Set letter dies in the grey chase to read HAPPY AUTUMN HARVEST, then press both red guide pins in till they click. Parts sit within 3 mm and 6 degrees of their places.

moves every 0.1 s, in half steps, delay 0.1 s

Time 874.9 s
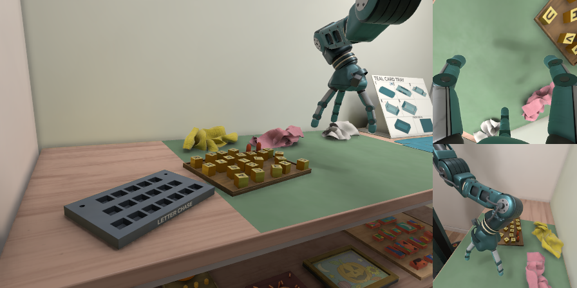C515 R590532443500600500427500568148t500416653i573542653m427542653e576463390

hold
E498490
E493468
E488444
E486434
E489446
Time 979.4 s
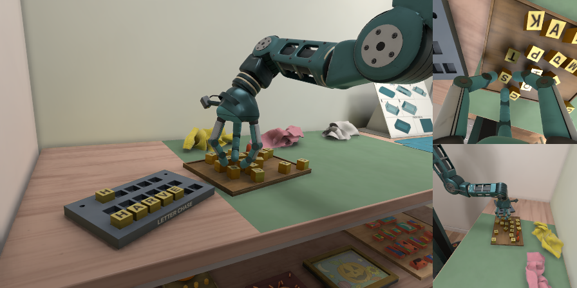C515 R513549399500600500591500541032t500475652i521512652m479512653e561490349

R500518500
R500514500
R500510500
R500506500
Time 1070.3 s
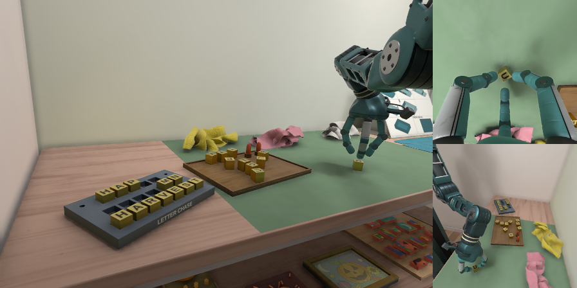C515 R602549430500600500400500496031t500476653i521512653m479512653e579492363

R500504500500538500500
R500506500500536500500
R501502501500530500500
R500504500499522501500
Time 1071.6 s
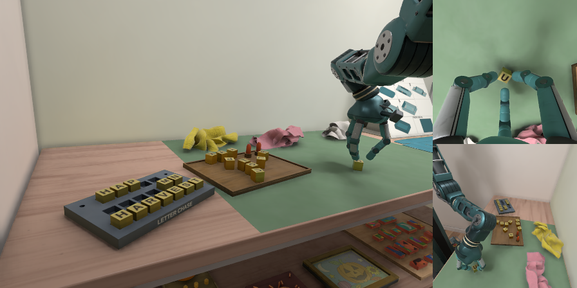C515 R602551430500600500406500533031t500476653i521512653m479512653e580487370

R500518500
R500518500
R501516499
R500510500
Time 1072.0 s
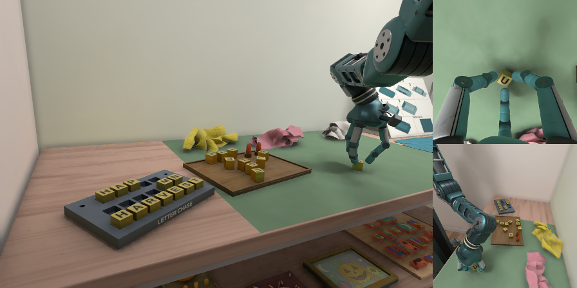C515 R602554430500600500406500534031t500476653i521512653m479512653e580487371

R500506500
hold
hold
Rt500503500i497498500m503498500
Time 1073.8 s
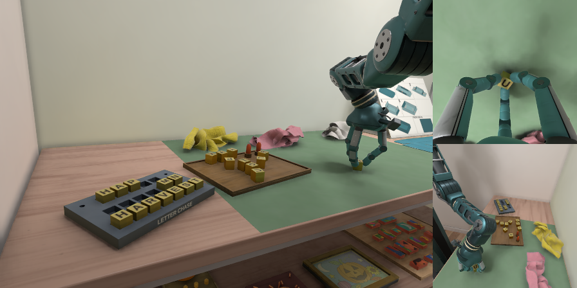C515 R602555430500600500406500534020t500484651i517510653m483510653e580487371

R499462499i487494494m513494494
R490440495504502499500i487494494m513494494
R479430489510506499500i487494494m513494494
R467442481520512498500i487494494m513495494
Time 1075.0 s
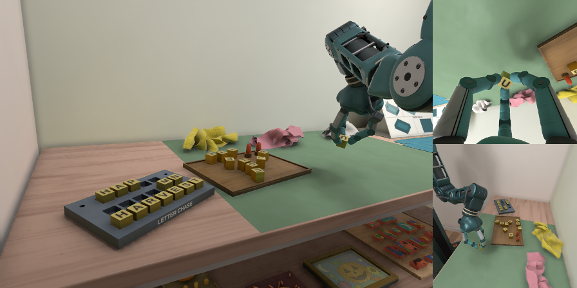C515 R584538421503590543417479551020t500484652i517510653m483510653e574499343

R439500469524520524500i486495494m514496494
R436500468521518527500i486495494m514496494
R436500468518518529500i486495494m514496494
R435500467514516533500i486495494m514496494
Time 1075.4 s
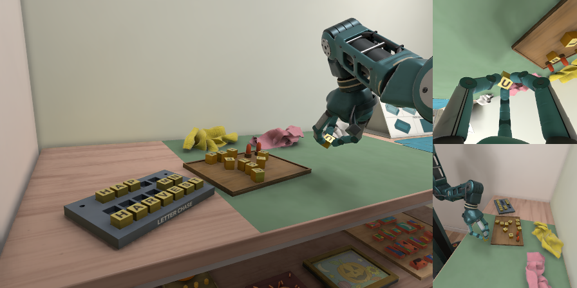C515 R571537415498581558430457557020t500484652i517510653m483510653e574501330

R434502465508516536500i486495494m514496494
R432500467504516537500i486495494m514496494
R432500467498516537500t500505498i486495494m514496494
R432500467492514536500i486495494m514496494
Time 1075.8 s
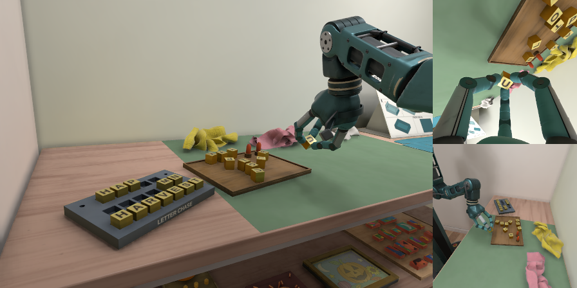C515 R557537409487575565449439561020t500484652i517510653m483510653e576502322

R432500467487514536500i486495494m514496494
R432500467485514535500i486495494m514496494
R431498468485514535500t500504498i486496494m514496494
R434500468484514533500i486496494m514496494
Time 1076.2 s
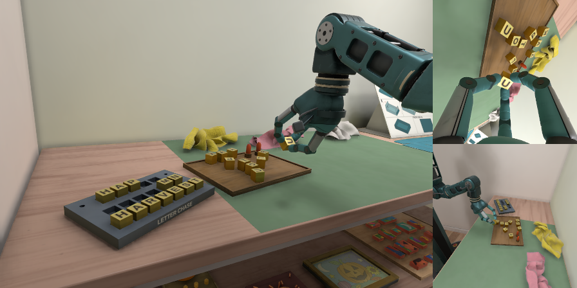C515 R543537402475575561473434570020t500484652i517510653m483510653e577502320

R434498468480514532500i485496494m514496494
R434498468476514527500i485496493m514496493
R432498470473516524500i485496493m514496493
R432500470469516520500i485496494m514496494
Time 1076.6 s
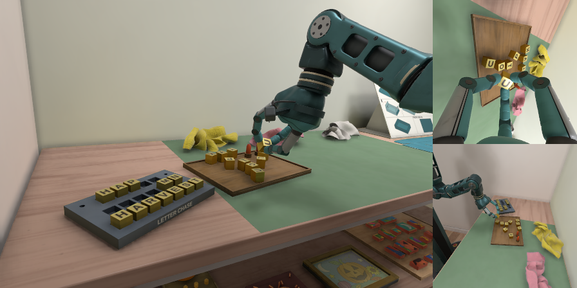C515 R528537395465576555495440580021t500484652i517510653m483510653e577502321

R431500471468518518500i485496494m514496494
R432498470467518514500i485496494m514496494
R435498470467518508500i485496494m515496494
R436498471466518501500i485496494m515496494
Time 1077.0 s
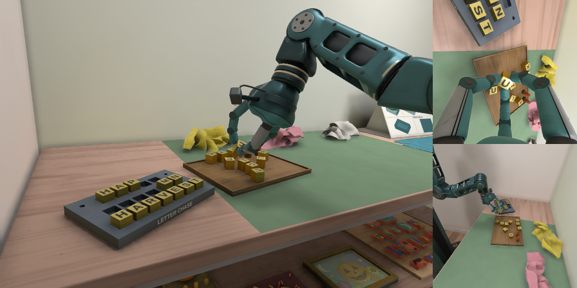C515 R514537388461582542513460591021t500484652i517510653m483510652e573502327

R439498474466518495500i485496494m515496494
R439498474466520493500i485496494m515496494
R440498476469520490500i485496494m515496494
R442500474471522486500i485496493m515497493
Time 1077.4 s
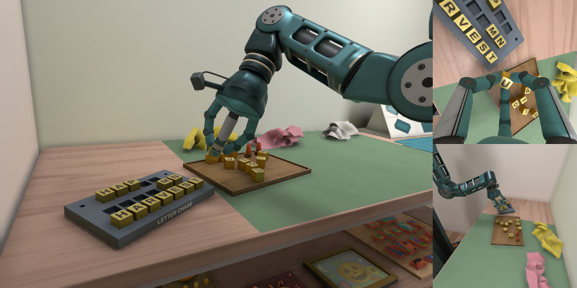C515 R501537382468591526525482595021t500484652i517510653m483510653e565500335

R440500473472522484500i485496493m515497493
R436504471474524483500t500503499i485496493m515497494
R432506470477526483500i485496493m515497494
R434510471481528482500i485496493m515497494
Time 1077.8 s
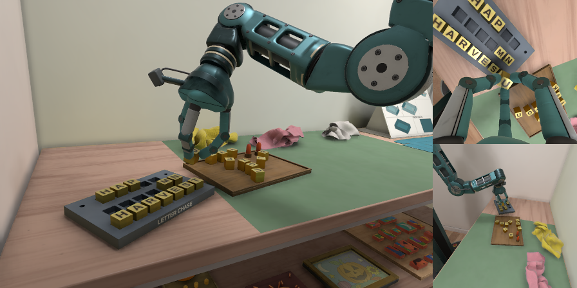C515 R489538376482598511539497592020t500483652i517510653m483510652e554496343

R436514471485526481500i485496494m515497494
R446522476490520482500i485496493m515497493
R456528481492514488500i485496493m515497493
R474526489495508494500i485496493m515497493
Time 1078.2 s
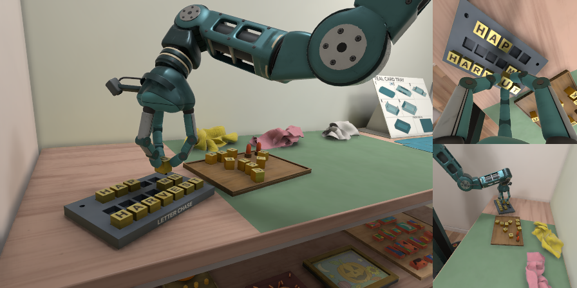C515 R476541370497600502555500584021t500483652i517510653m483510652e542491346

R490520495i485496494m515497494
R499512499i485496493m515497494
R500506500501500501500i485496493m515497494
R500502500i485497493m515497494
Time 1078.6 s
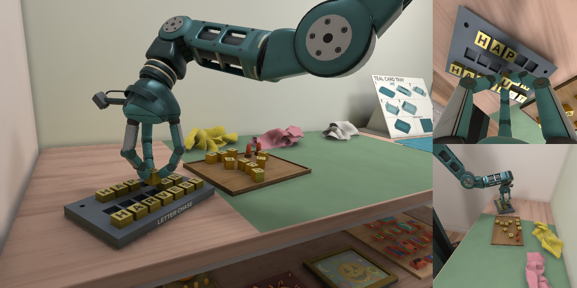C515 R473546368500600499558501581021t500483652i517510653m483510652e538489347

Ri485497494m515497494
Ri485497494m515497494
Ri485497494m515497494
Ri485497494m515497494
R501506501i485496493m515497494
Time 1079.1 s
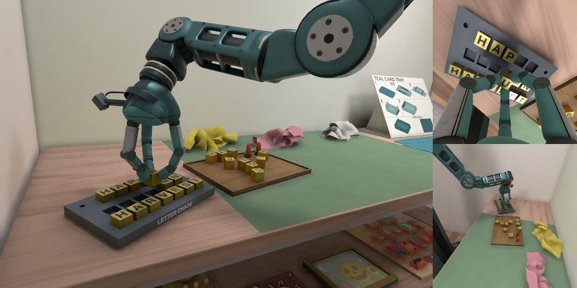C515 R473546368500600500558500582021t500483652i517510653m483510652e538489347

R501512501i485496493m515497494
R500516500500502500500i485496493m515497494
R500514500i485497494m515497494
R500512500i485497494m515497494
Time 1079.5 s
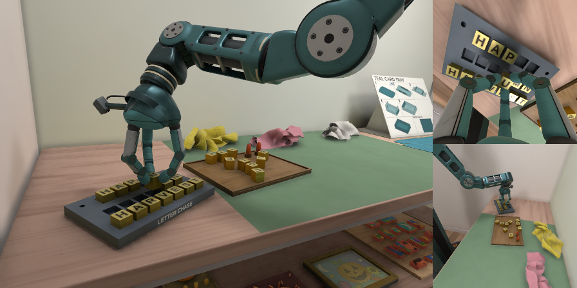C515 R473548368500600500558500581021t500483652i517510653m483510652e539489347

R500510500i485497494m515497494
R500508500i485497494m515497494
R500508500i485497494m515497494
R500508500i485497493m515497494
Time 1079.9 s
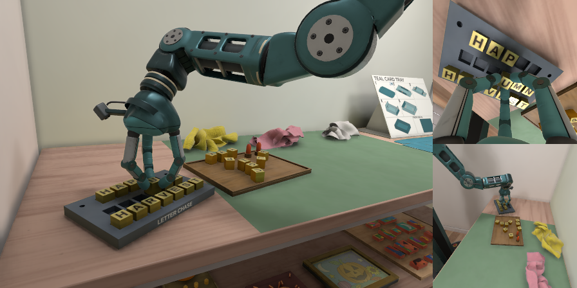C515 R473551368500600500559500581021t500483652i517510653m483510652e539489347

R500510500i485497493m515497494
R500508500i485497494m515497494
R500506500i485497494m515497494
Ri485497494m515497494
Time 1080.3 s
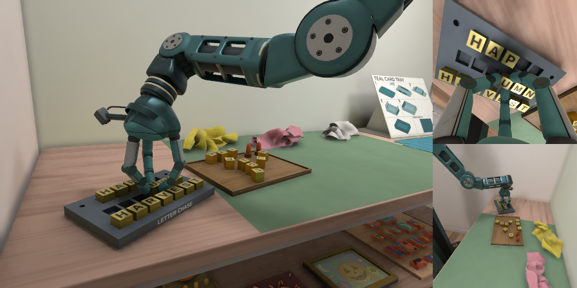C515 R473553368500600500559500581021t500483652i517510652m483510652e538489347

Ri485497494m515497494
R500500500i485497494m515497494
Ri485497494m515497494
Rt500502499i488497495m511497496
R500500500t500501500i496499499m504499499
Rt500499500i501500500m499500500
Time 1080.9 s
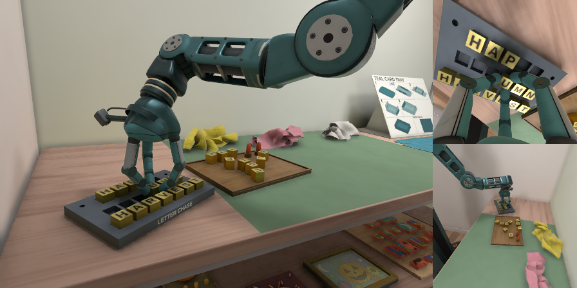C515 R473553368500600500559500581021t500483652i517510653m483510652e538489347

Rt500499500i501501500
Rt500498500i502501500m498501500
Rt500497500
Rt500497500i502501500m497502500
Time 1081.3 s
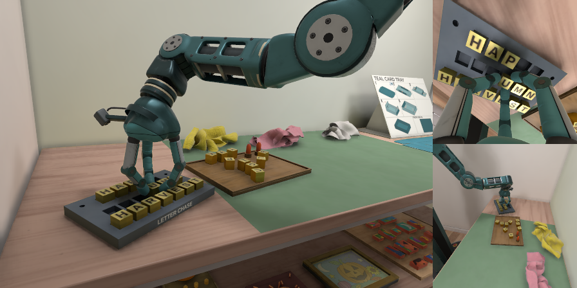C515 R473553368500600500559500581024t500482652i519511653m482511653e538489347

hold
Rm497502500
Rm497502500
R501498499
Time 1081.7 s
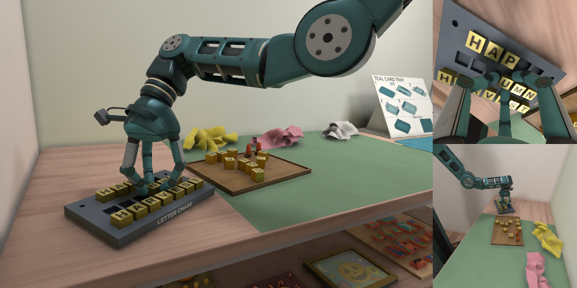C515 R473553368500600500559500581028t500479652i521512653m481511652e538489347

R501484499m496502501
R504468502t500499500m495503501
R518454516501502501500t500498500m498501501
R535450533500506500500t500497500m501500500
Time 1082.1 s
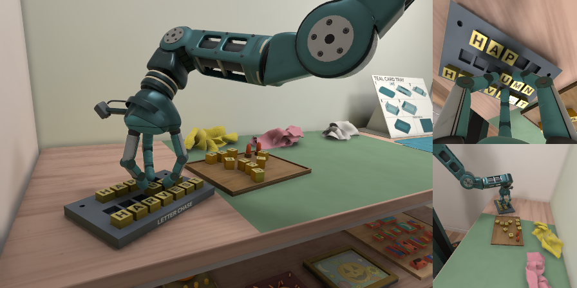C515 R473549369500600500559500581031t500479652i521512653m477513652e539490347

R555458552500508500500
R569470567500510500500m502499500
R577486573499510499500
R578492575499510499500
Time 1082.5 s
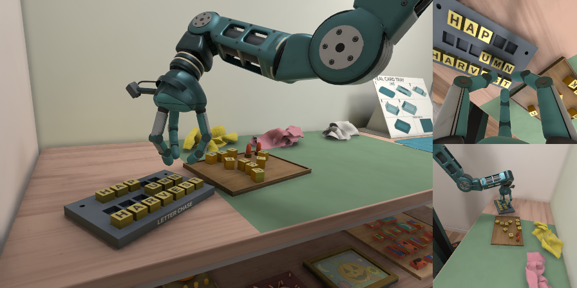C515 R485541380499600500563501577032t500476652i521512653m478513653e545491349

R578496575501510499500
R578500575501510499500
R580504573500510497500
R580506573499510499500
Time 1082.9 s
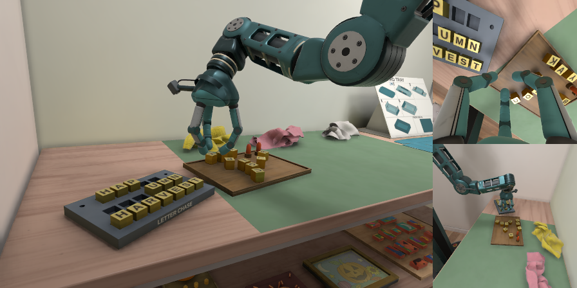C515 R502541395499600500569501573032t500476652i521512653m479512653e552492354

R574512570500510500500
R567518566501510499500
R553524549501508499500
R536526534
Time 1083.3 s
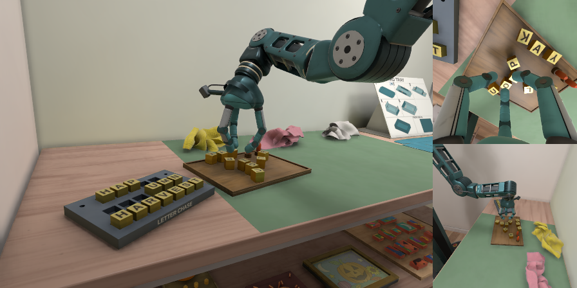C515 R517544409500600499574501568032t500476652i521512653m479512653e557490361

R520524519501502499500
R508518509
R501510501
R500506500
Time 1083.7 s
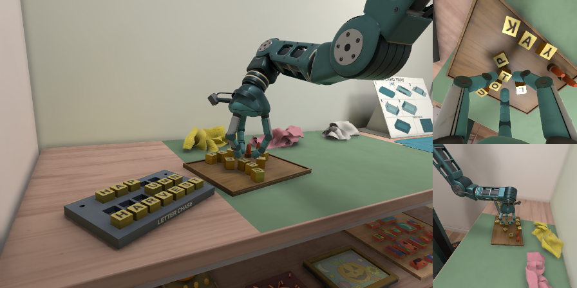C515 R520548413500600500575500566032t500476652i521512653m479512653e559489364

hold
hold
hold
R499506499
R499514499
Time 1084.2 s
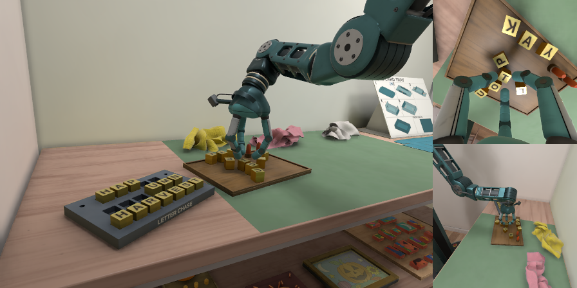C515 R520549413500600500575500567032t500476652i521512653m479512653e559489364

R499518499
R500518500
R500514500
R500510500
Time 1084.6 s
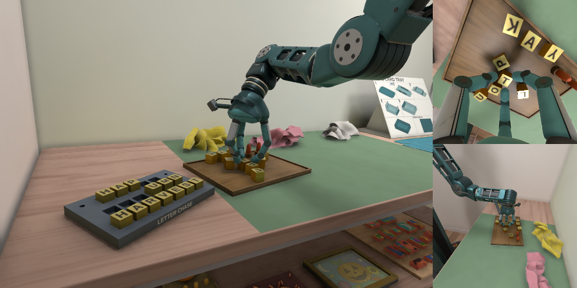C515 R520552413500600500575500567032t500476652i521512653m479512653e559489364

hold
R500502500
Rt500502501i496498500m503498500
Rt500504501i495497500m505497500
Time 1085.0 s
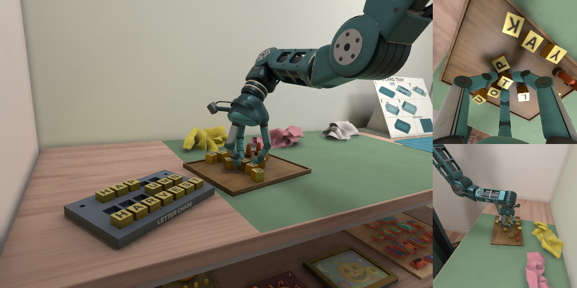C515 R520553413500600500575500566032t500476652i521512653m479512653e559489364

Rt500505500i494497499
Rt500506499i497498499m505497499
Rt500506499i499499499m501500499
Rt500503500
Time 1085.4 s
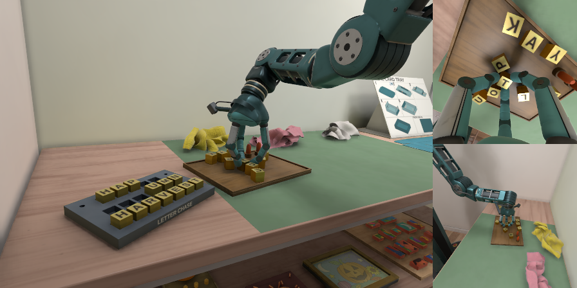C515 R520553413500600500575500566024t500481653i518510653m482511653e559489364

Rt500502499i493496497m506496497
Rt500504497i488493495m511494495
Rt500507496i486492493m514492493
Rm514493494
